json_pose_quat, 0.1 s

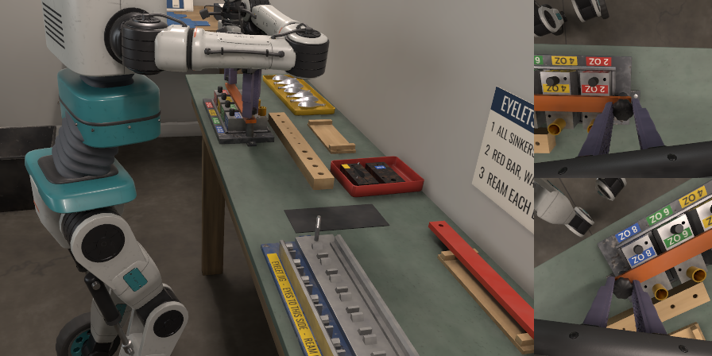R 386 -85 86, -1 0 -100, 82 57 0, 29. L 485 202 85, 0 0 -100, 16 99 0, 31. Base. Camera -329 -1246 566, 50 74 -44, 84 -53 6
{"right": {"position": [0.386, -0.085, 0.086], "rotation": [0.003, -0.465, -0.885, 0.000], "gripper": 0.029}, "left": {"position": [0.485, 0.202, 0.085], "rotation": [0.001, -0.079, -0.997, 0.000], "gripper": 0.031}, "base": [0.000, 0.000, 0.000]}

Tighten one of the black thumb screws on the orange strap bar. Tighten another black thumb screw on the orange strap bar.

{"right": {"position": [0.388, -0.086, 0.086], "rotation": [0.000, -0.662, -0.749, 0.001], "gripper": 0.000}, "left": {"position": [0.485, 0.202, 0.086], "rotation": [0.001, -0.309, -0.951, -0.001], "gripper": 0.000}}
